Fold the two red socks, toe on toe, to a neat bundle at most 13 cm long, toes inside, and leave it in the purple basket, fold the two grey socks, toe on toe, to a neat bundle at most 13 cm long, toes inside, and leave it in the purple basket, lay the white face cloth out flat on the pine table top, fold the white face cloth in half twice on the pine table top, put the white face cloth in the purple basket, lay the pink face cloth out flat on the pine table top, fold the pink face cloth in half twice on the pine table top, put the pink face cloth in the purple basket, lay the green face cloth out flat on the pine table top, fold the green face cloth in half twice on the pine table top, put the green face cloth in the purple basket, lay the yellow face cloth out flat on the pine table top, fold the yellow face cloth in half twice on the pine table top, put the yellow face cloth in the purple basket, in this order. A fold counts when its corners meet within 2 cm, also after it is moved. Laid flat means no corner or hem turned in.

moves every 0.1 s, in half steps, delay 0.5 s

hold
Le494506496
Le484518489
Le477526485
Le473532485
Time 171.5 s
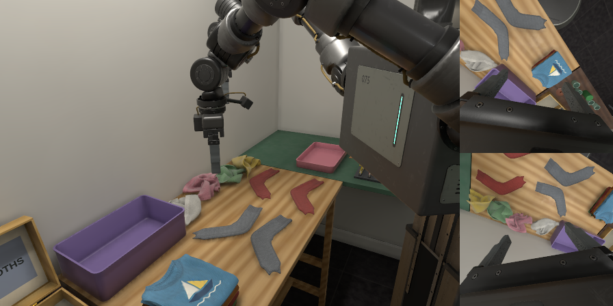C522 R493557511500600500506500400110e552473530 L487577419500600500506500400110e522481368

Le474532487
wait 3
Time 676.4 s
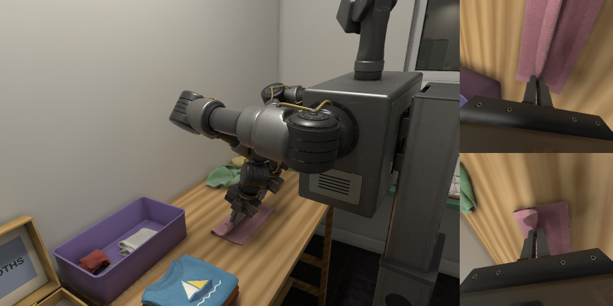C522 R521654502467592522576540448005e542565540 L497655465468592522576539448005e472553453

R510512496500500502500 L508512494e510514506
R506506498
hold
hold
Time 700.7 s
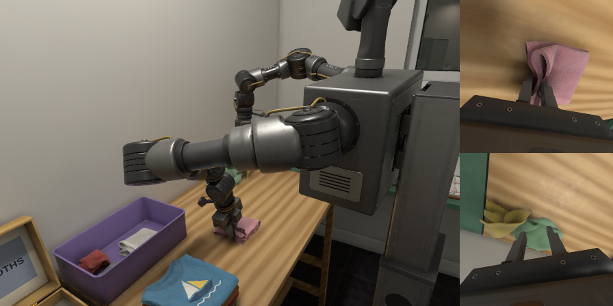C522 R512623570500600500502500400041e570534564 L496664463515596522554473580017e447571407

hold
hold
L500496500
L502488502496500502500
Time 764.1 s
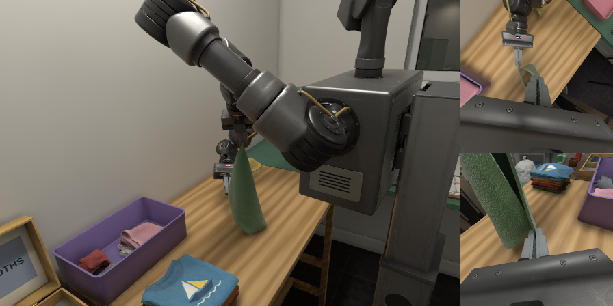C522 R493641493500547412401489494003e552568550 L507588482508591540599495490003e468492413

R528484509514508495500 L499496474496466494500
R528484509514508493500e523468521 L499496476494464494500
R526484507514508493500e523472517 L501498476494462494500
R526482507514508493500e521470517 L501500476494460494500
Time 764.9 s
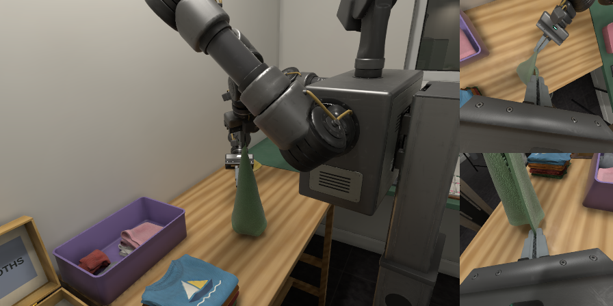C522 R503636497495563422400497504003e561552560 L507586472498593536592487537003e474484410

R530476507516510493500 L501502478494458492500
R530478507516510493500 L501502476494458494500
R528478505516510493500 L501502478494458494500
R528478505516510493500 L499502478494460492500
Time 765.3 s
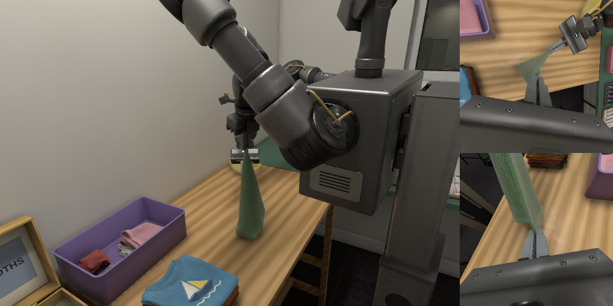C522 R509632498494571430400501510003e565546563 L507587468494595531578485561003e478481411

R528476503516510493500 L499502478494460492500e526482497
R528476503516510493500 L499504480494460492500e544472500
R528474501516508493500 L501504480494458492500e554468502
R528472501516508493500 L503504482494458492500e548474504
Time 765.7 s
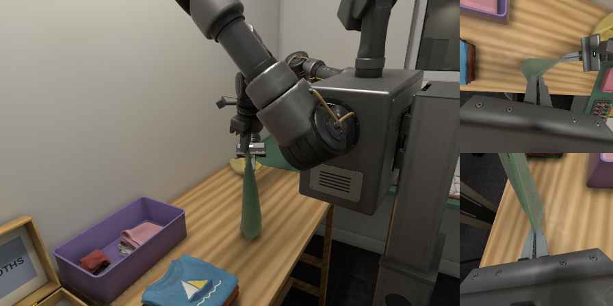C522 R514628499493578438402504517003e568537564 L507587463490596526556484581003e483478411

R528472501518510493500 L501506482494458494500e540480505
R528472501518510493500 L501508480494458492500e530486507
R526474501516510493500 L501508480496460492500e512494504
R526474501516510493500 L501508482496460492500e490504502
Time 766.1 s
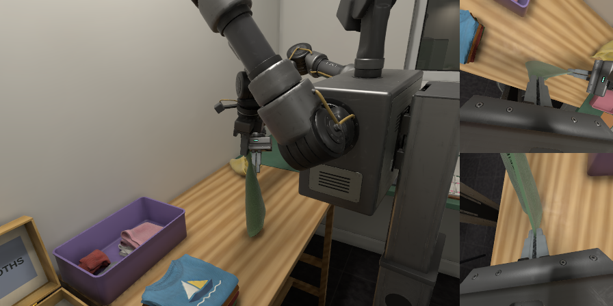C522 R519623500493585448403507525003e571529564 L507588459489598519531485594003e488474411

R526474501516510493500 L501508482494458494500e472516501
R526472501516510493500 L501508484494458492500e468518501
R524472499514508493500 L501508486494462494500e468518501
R524470497514508493500 L501510486494464494500e468520503
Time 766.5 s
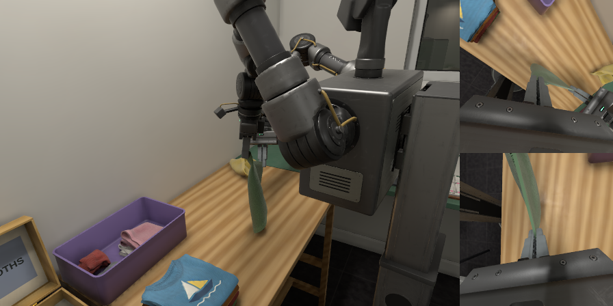C522 R525618500494591459405508532003e572520561 L507589456490599513502487599003e496470412

R524470495514508493500 L503510486494466494500e474518503
R524470495514508495500 L502510488496466494500e484510505
R524468495514508495500 L502512488496466494500e490508506
R526468495514508495500 L502512488494466494500e492508506
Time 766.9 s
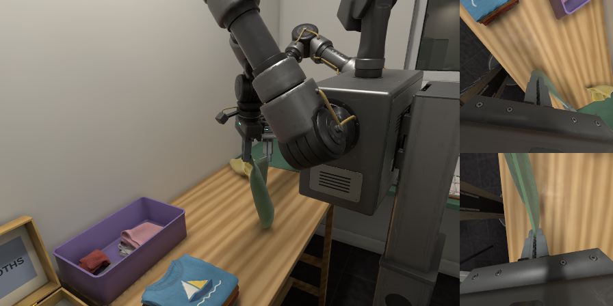C522 R530612500495595469408508539003e572512558 L507591452492599508474491596003e492472413

R524470495514508493500 L502512488494466494500e492508504
R522472495514508493500 L502510490496466494500e490508502
R520472495512508494500 L502512490496466494500e488508502
R518474495512508494500 L502510490494466494500
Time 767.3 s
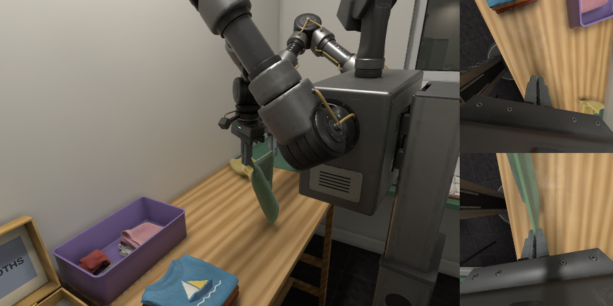C522 R535607499498598478411508545003e572503552 L507593450495600503452495587003e487475413

R518478499514508495500 L502508492494466494500e476516497
R516484501514508495500 L502506494494466494500e466522493
R508490500510506496500 L500504494496478496500
hold
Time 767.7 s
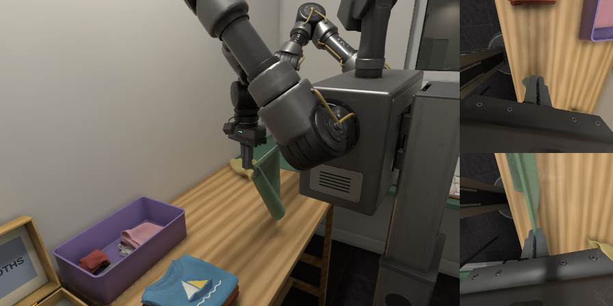C522 R539601498501599488414507550003e572495546 L508595448499600500433500574003e486477414

hold
hold
hold
R502500502
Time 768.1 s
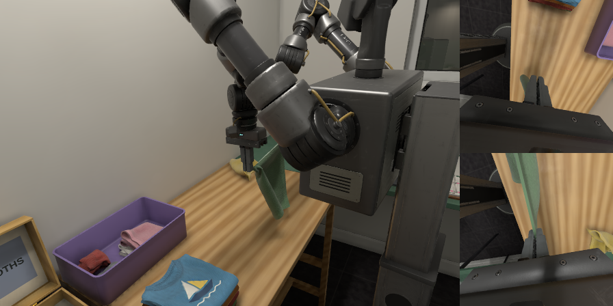C522 R542597498504600496417505555003e572489539 L509597447504600497418505557003e481480414

hold
hold
hold
hold
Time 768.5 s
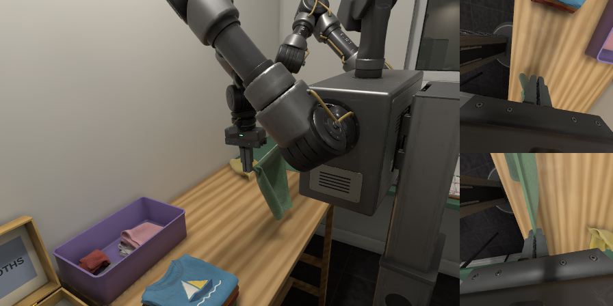C522 R542596498504600497417505556003e572488538 L509597447505600497417506555003e480481413

hold
hold
hold
hold
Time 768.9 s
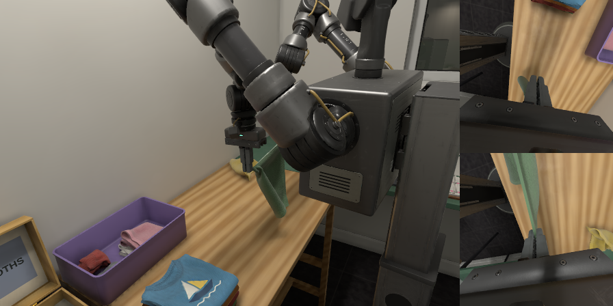C522 R542596498504600497417505556003e572488538 L508597447505600497417506555003e480481413

hold
hold
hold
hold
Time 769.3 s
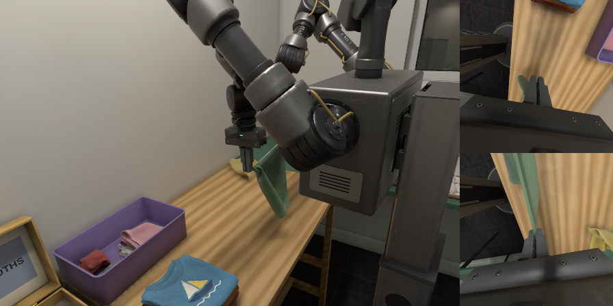C522 R542596498504600497417505556003e572488538 L509597447505600497417506555003e480481413

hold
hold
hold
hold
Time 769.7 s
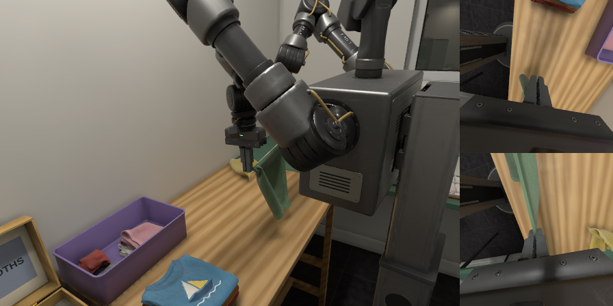C522 R542596498504600497417505556003e572488538 L509597447505600497417506555003e480481413

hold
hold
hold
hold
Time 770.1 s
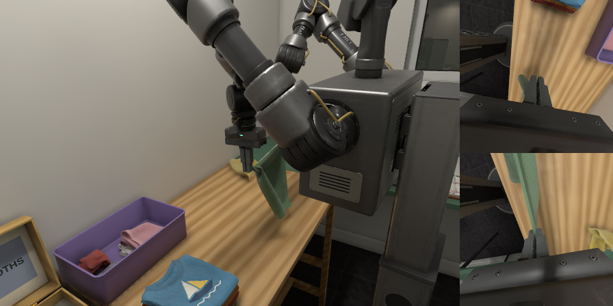C522 R542596498504600497417505556003e572488538 L509597447505600497417506555003e480481413

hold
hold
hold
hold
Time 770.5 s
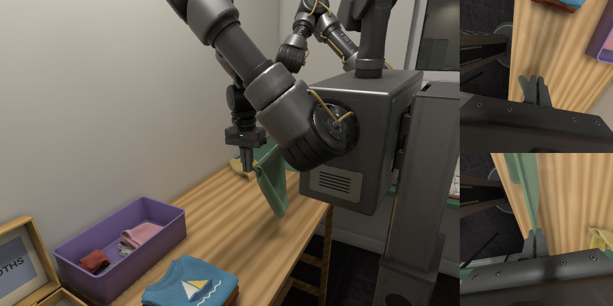C522 R542596498504600497417505556003e572488538 L509597447505600497417506555003e480481413

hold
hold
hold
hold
